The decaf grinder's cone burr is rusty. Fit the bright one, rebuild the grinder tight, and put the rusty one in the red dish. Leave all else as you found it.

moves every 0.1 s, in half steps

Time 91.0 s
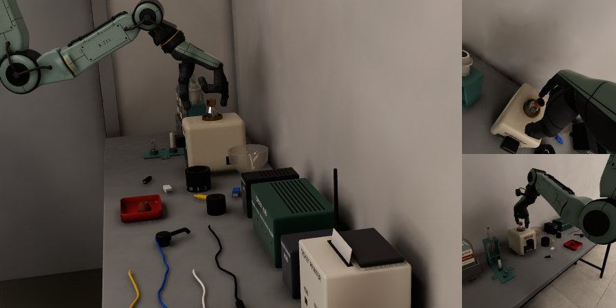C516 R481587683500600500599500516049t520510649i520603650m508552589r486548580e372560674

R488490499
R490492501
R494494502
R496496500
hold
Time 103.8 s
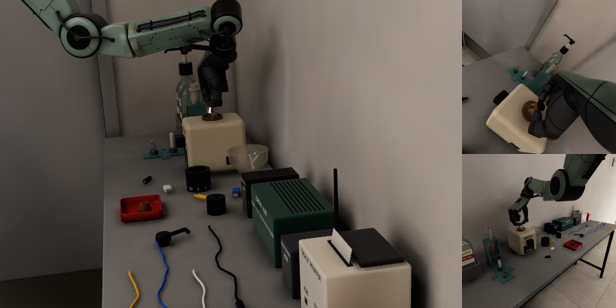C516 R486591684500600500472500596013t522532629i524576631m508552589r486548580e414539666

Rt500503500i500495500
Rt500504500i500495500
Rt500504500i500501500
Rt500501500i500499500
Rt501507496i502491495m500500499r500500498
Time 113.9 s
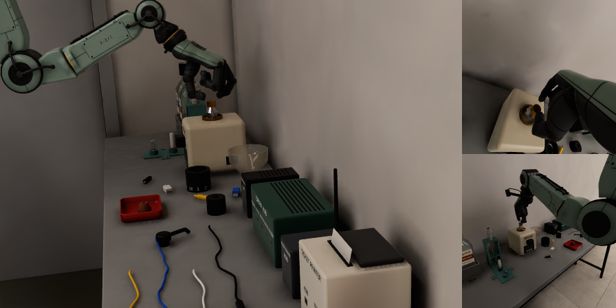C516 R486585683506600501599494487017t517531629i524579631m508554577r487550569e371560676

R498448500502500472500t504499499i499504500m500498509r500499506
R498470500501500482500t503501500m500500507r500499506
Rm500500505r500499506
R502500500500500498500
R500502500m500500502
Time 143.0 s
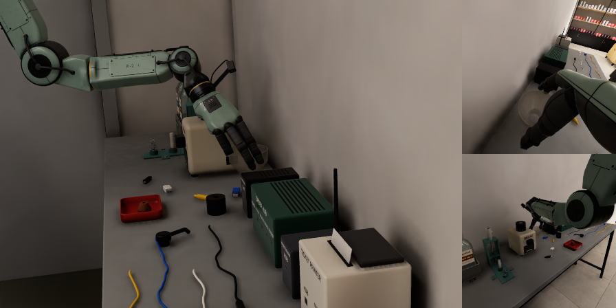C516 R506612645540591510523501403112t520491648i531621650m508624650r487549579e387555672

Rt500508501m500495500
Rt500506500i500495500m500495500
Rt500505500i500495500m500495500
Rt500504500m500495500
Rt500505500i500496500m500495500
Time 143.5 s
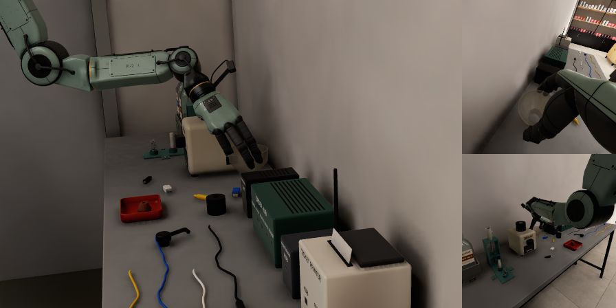C516 R506612645540591510523501403096t520500649i531613650m508617650r487549579e387555672

Rt500506500i500496500m500495500
Ri500495500m500495500
Rt499500500i500501500m500495500
Rt500499500i500501500m500495500
Rm500495500
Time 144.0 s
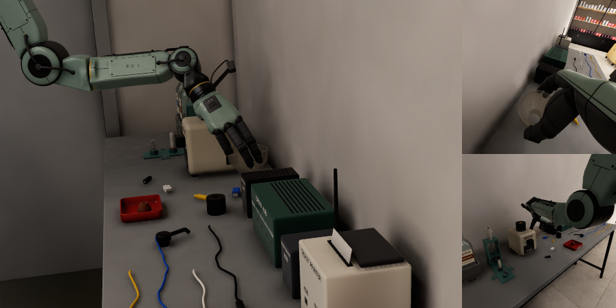C516 R506612645540591510523501403090t519502649i531612650m508609650r487549579e387555672

Rt500506500i500497500m500499500
Rt501514501i499493501m500497500r500500497
Rt501521500i499490501m500493500
Rm500491500r500500496
R500488500i499490500m500490499r500500497
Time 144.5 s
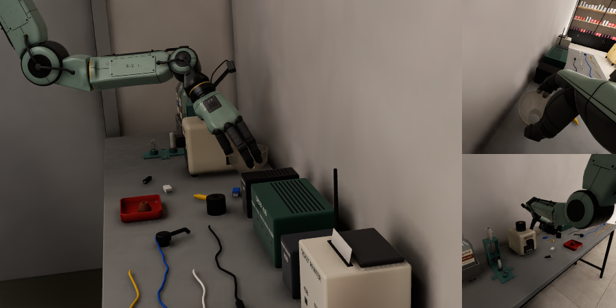C516 R506612645539591510523501403085t520505649i531610650m508610650r487549576e387555672

R498470502t500518500r500500497
R493448512500496500500r500500497
R486426527500494500500r500501497
R479412541500492502500
R472406548502490502500r500501497
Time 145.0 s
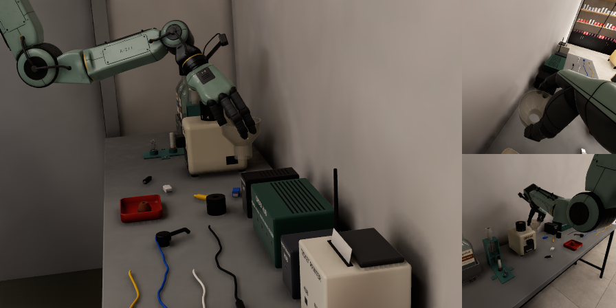C516 R503596650539591512527501404085t519505649i531610650m508609650r487550572e383557673

R472402552502488500500
R472402554500488500500r500501497
R470406556500488502500
R468406558502488502500
R465414564502490500500
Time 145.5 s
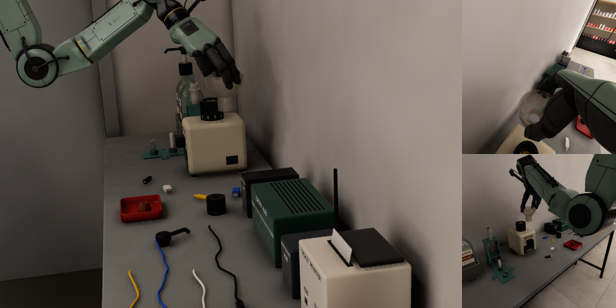C516 R494567667538591516537501407085t519505649i531610650m508609650r487551568e381557677

R463428571500490500500
R461454571500488502500
R465488566500486502500
R474516548500488502500
R486526523502492500500
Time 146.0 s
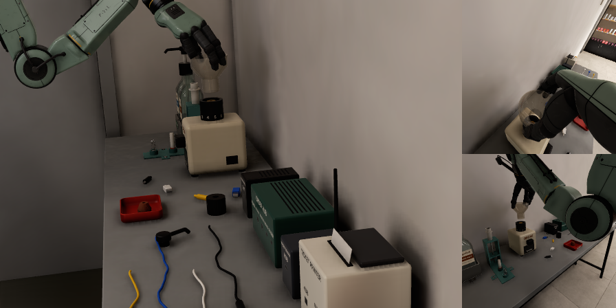C516 R485561683536591519547501412085t519505649i531610650m508609650r487551568e378558680

R496522506502496500500
R500512500
hold
hold
hold
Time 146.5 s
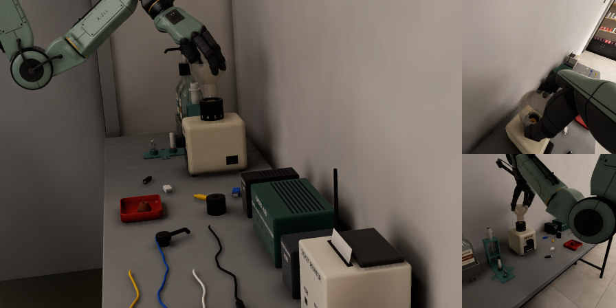C516 R485564683535591520548501412085t519505649i531610650m508609650r487551568e375559680

hold
R506502506495500508500
R509504511491500517500
R511506511491500517500
R512508507493500514500
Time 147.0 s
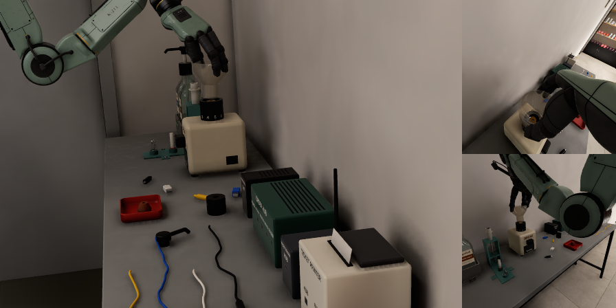C516 R486565685526595515547501412085t519505649i531610650m508609650r487551568e382557682

R506506502
R502502500
R502502500500500500500
R504502502
R506502504
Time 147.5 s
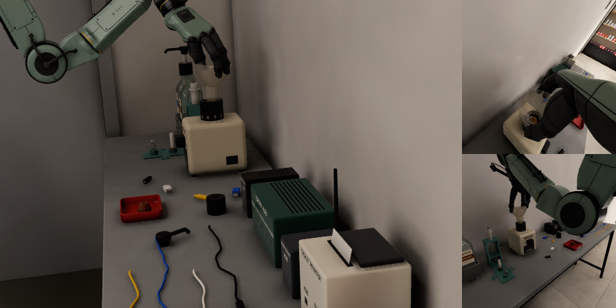C516 R487566685524596514547501412085t519505649i531610650m508609650r487551568e384556683

hold
R500502500502500498500
R494504498502500494500
R490506495505500490500
R488504495507500488500
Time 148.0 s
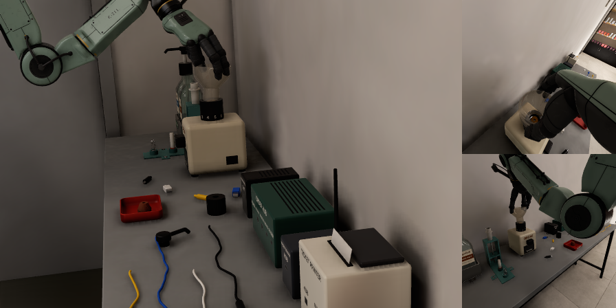C516 R486567685529594517548501412085t519505649i531610650m508609650r487551568e381557682

R488504493507500488500
R490506495505500490500
R492504497502500494500
hold
R500500500
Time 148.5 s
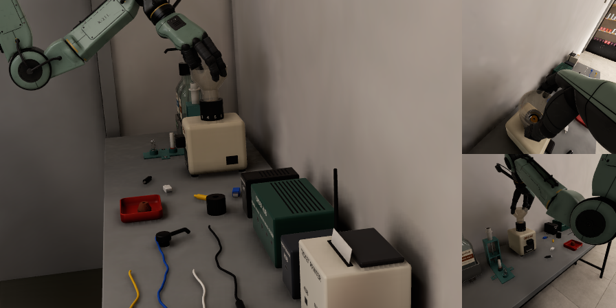C516 R485568684534592519548501412085t519505649i531610650m508609650r487551568e374559680

hold
R500500500
R498504498502500498500
R496508498
R496506500
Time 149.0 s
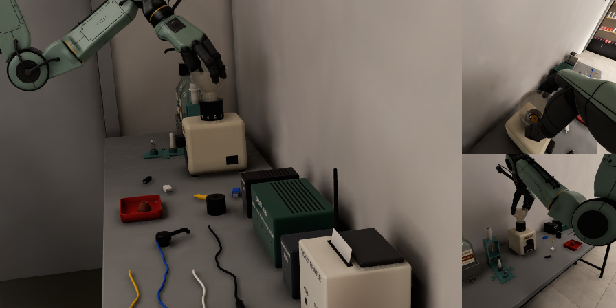C516 R484569684535592520548501412085t519505649i531610650m508609650r487551568e373559680

R498502500500500498500
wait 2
Rt500514500i500493501m500493500r500501499
R500500500t500505500i500498500m500498500r500501500
Rt500499500i500501500m500501500r500499500
Rr500499501
Rt500499500i500501500m500501500
hold
R500498500t500497500i500503500m500503500
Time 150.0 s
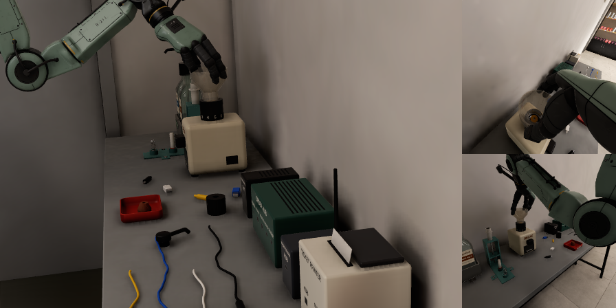C516 R484569684535591520548501412090t519503649i531612650m508611650r487551568e373559679

R500492500t500492500i499507500m500506500r500499503
R500470500t500489500i499509500m500509500r500499506
R494448500498498500500t500489499m500510500r500499507
R468432500486486495500t500491499i500504500m500509500r500499507
R438432500473474488500i500504500r500499505
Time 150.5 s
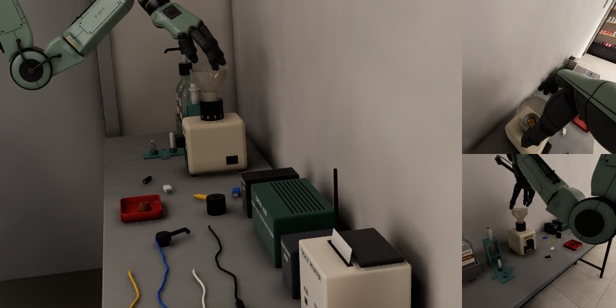C516 R482559684536592518552496414114t519490648i530622650m508623650r487549576e374559680

R416452500467468488500i500504499r500499504
R412474500467468490500
R432488497475476492500i500501500
R456494497484484495500
R480500499492492499500
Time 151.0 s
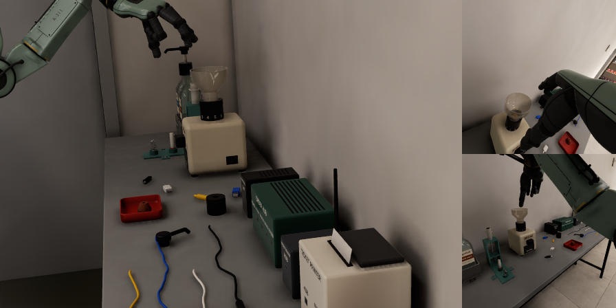C516 R464551683542591504568472432115t519487647i531626649m508625650r487548580e352562675

R494502500
hold
R498500500500500500500
hold
R500500500
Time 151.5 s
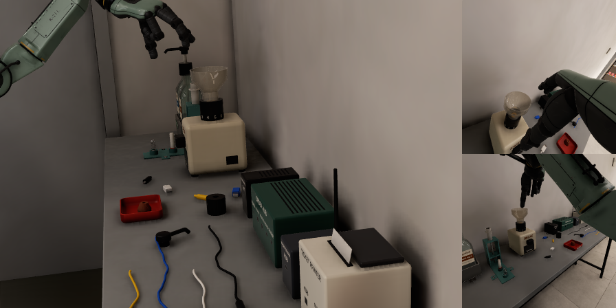C516 R462551682542591503569470434115t519487647i531625649m508625650r487548580e350562674

hold
hold
hold
hold
hold
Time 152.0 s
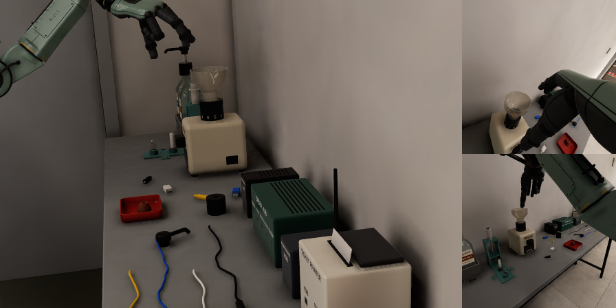C516 R462551683542591503569471434115t519487647i531625649m508625650r487548580e350562674

hold
hold
hold
hold
hold
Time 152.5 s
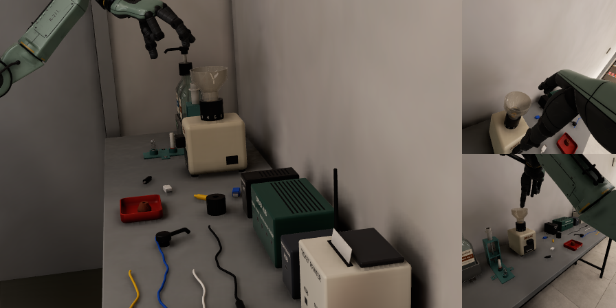C516 R462551682542591503569471434115t519487647i531625649m508625650r487548580e350562674

done
